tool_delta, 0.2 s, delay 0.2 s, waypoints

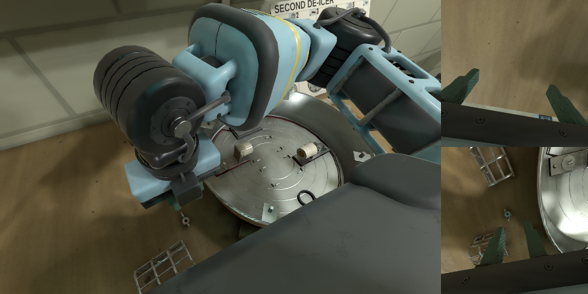R -60 305 129, -1 100 1, 87 0 50, 31. L -465 265 -58, 1 100 0, 90 -1 43, 110. Base. Head -26 52. Camera 414, 0 78 62, 100 0 0

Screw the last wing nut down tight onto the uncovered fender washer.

R500483541500500491500 L500500500501500500500 B500500500 E500500
